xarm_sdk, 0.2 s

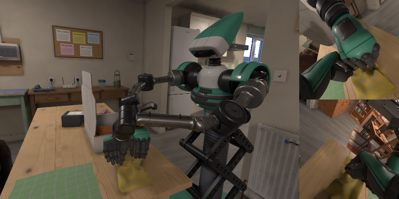R 536 112 859, 1 1 -100, 6 100 1, 0, tips 15 45 124, 21 53 126, 4 47 125, -12 49 122, -28 51 110. L 624 114 860, -1 -1 -100, 0 100 -1, 0, tips 14 -40 124, 21 -51 126, 4 -51 125, -13 -47 122, -28 -49 109. Base. Camera 796 638 1205, -47 -86 -21, -88 47 3
right.set_servo_cartesian([536.0, 112.2, 859.2, 179.3, 0.6, 176.7])
right.set_gripper_position(0)
right.move_thumb(14.8, 45.3, 123.8)
right.move_index(21.5, 52.8, 126.4)
right.move_middle(4.2, 47.5, 124.6)
right.move_ring(-12.4, 48.6, 121.6)
right.move_little(-27.9, 50.6, 109.5)
left.set_servo_cartesian([624.1, 114.0, 859.9, -179.5, -0.4, -179.8])
left.set_gripper_position(0)
left.move_thumb(13.8, -39.7, 123.9)
left.move_index(21.3, -50.9, 125.7)
left.move_middle(4.4, -51.5, 124.9)
left.move_ring(-12.7, -47.1, 121.9)
left.move_little(-27.8, -48.7, 109.1)
base.move(0.0, 0.0, 0.0)

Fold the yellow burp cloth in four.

right.set_servo_cartesian([534.7, 112.2, 863.8, 179.3, 0.5, 176.7])
right.move_thumb(14.2, 43.8, 123.3)
right.move_index(21.7, 50.9, 126.0)
right.move_middle(3.5, 51.1, 125.5)
right.move_ring(-12.4, 51.0, 121.8)
right.move_little(-28.0, 52.4, 109.6)
left.set_servo_cartesian([623.3, 114.1, 864.8, -179.4, -0.5, -179.8])
left.move_thumb(20.2, -76.1, 103.8)
left.move_index(18.8, -28.5, 114.6)
left.move_middle(4.9, -41.2, 119.1)
left.move_ring(-12.7, -47.0, 121.9)
left.move_little(-27.7, -48.6, 109.0)
base.move(0.1, 0.2, 0.0)
